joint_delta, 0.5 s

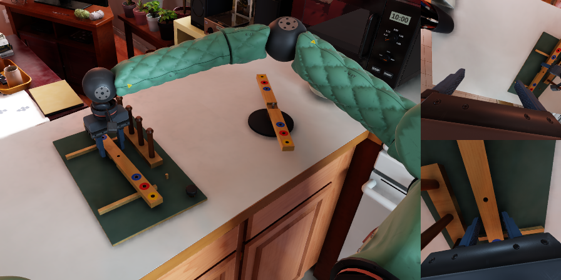R joints 105 8 -106 77 -73 80 -108, 841 163 947, 0 0 -100, 10 99 0, 48. L joints 132 52 -117 76 112 -103 20, 826 524 1243, 0 0 -100, 0 -100 0, 110. Torso joints 556. Camera 44 547 1655, 56 -55 -62, -69 -73 2

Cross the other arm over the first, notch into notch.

R500499500498501502499478 L500500500499500500500500
